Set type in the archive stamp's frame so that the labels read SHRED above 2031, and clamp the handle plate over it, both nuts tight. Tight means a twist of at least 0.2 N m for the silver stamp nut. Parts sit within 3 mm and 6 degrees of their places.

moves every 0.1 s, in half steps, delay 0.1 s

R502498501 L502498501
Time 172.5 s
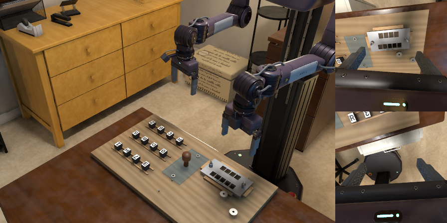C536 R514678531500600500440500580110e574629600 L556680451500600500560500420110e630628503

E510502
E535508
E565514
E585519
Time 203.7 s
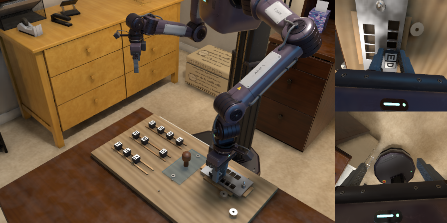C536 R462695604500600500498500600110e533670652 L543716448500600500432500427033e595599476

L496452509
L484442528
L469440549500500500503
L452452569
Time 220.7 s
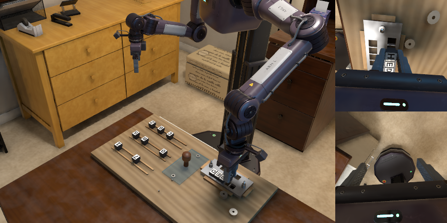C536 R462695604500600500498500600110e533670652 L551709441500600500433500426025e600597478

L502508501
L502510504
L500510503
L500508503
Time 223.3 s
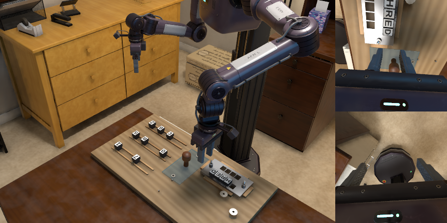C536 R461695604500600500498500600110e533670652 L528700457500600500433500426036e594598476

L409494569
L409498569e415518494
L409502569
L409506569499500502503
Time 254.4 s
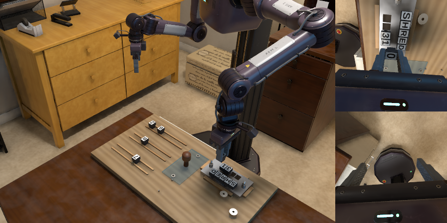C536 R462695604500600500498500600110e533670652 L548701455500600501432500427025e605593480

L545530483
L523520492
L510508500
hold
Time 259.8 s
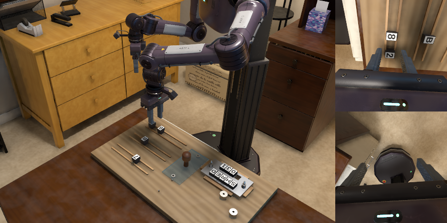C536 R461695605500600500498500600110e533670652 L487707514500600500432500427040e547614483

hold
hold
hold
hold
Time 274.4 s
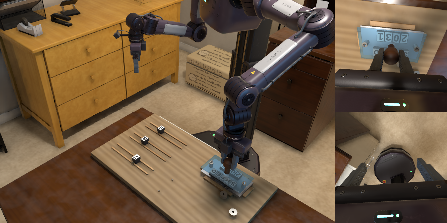C536 R462695604500600500498500600110e533670652 L550703449500600500574500432030e605593480

hold
hold
L503490502
L503474502
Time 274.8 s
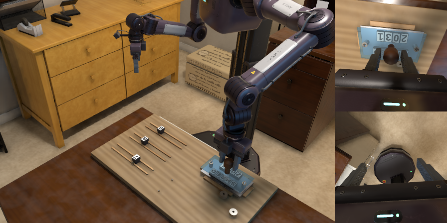C536 R462695604500600500498500600110e533670652 L550702449500600500574500432042e605593480

L498460493
L493452472
L488470449500502500497
L482508430
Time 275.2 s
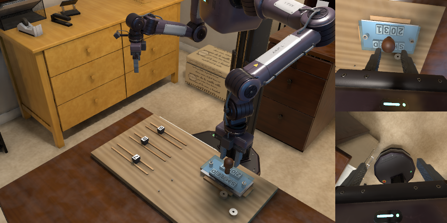C536 R462695605500600500498500600110e533670652 L549694444500600500574500432042e607593480

L482544430500502500500
L487566453
L495570476
L500556490
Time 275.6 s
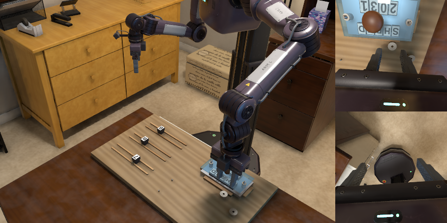C536 R461695604500600500498500600110e533670652 L546705431500600501573501431039e595599476

L501534498
L502514501497500500500
hold
hold
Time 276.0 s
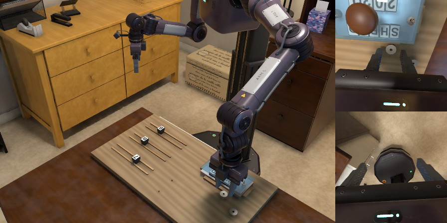C536 R462695604500600500498500600110e533670652 L546712430500600500573500431039e590603476

hold
L500514503
L500530503
L500532503
L500526503500502500476
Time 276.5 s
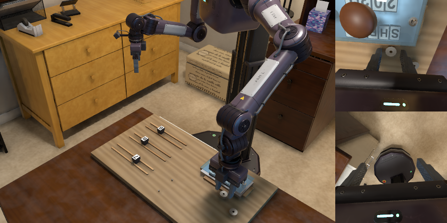C536 R462695604500600500498500600110e533670652 L546716430500600500573500431039e589604476

L503514502
hold
hold
hold
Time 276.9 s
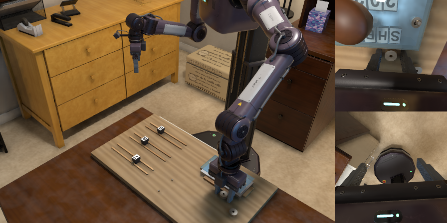C536 R462695604500600500498500600110e533670652 L546720430500600500572500431037e587606476

hold
L500494503
L500472503
L499446504500498500500
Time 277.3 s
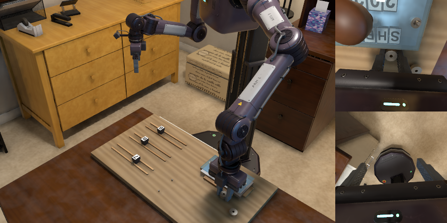C536 R462695604500600500498500600110e533670652 L546719430500600500572500431024e587606476

L499420514500494500500
L497404525500486500500
L491404546500472500500
L483418570500456500500
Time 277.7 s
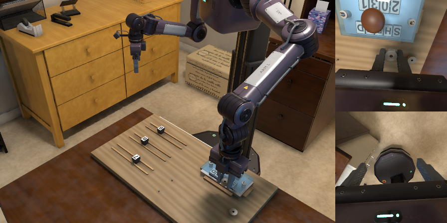C536 R462695604500600500498500600110e533670652 L545703433500600500576500435024e595599476

L477454595500442500500
L476494607503434500500
L478534591503444500500
L485562564502460501500
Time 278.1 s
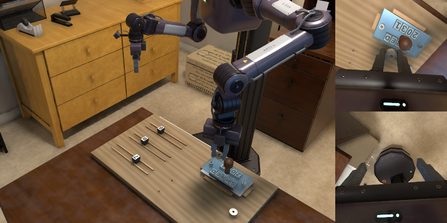C536 R462695605500600500498500600110e533670652 L541693452500600499596500471024e603594479

L491564536502476501500
L498550516500490500500
L501526508
L501506506
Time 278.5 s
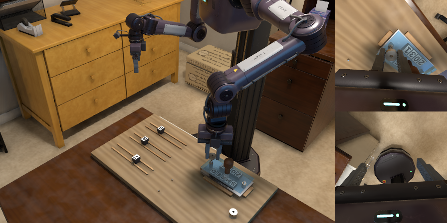C536 R461695604500600500498500600110e533670652 L538706460500600500600500492024e599597477

hold
hold
hold
hold
L500502503
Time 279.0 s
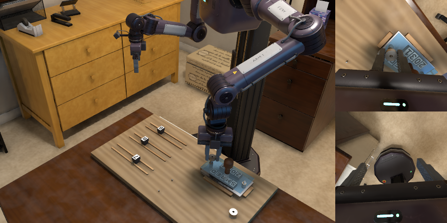C536 R462695604500600500498500600110e533670652 L538707461500600500600500492024e598597477

L500506503
L500508503
L500508503
L502508501
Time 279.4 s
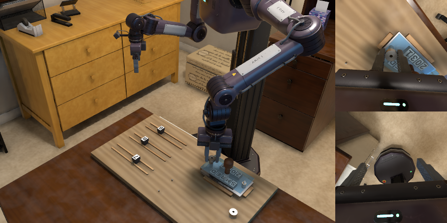C536 R462695604500600500498500600110e533670652 L538709461500600500600500492024e598598477

L502504501
hold
hold
L500500503499514502500
L500500503499550502500
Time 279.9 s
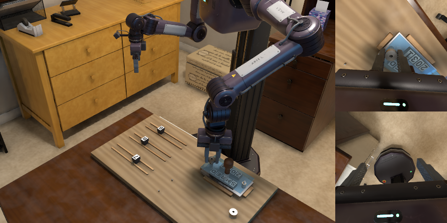C536 R462695605500600500498500600110e533670652 L538710461500600500600500492024e597598477

L500502503500580500500
L500500503500590500500
L500500503500592500500
L500500503500592500500
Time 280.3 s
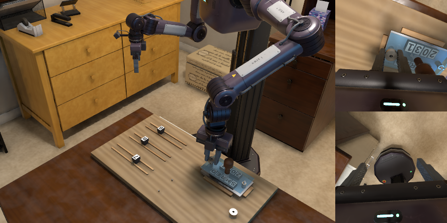C536 R462695604500600500498500600110e533670652 L538710461500600500583500444024e597598477

L500500503500592500500
L500500503500592500500
L500500503500592500500
L500500503500590500500
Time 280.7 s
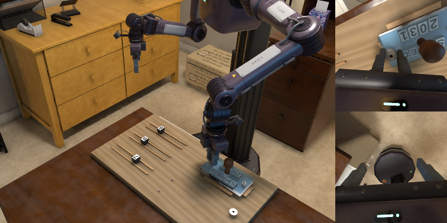C536 R462695604500600500498500600110e533670652 L538710461500600500526500403024e597598477

L500500503500590500500
L500500503500592500500
L499500504500592500500
L499500504500592500500
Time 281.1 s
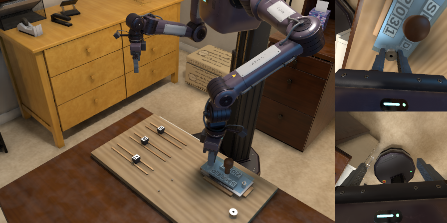C536 R462695604500600500498500600110e533670652 L538710461500600500458500409024e597598477

L501500506500592500500
L501500506500592500500
L501500506500590500500
L501500506500590500500
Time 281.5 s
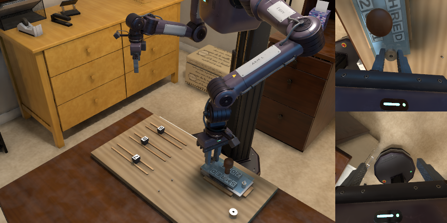C536 R462695604500600500498500600110e533670652 L538710460500600500413500451024e597598477

L501500506500592500500
L501500506500592500500
L501500506500592500500
L502500504500592500500
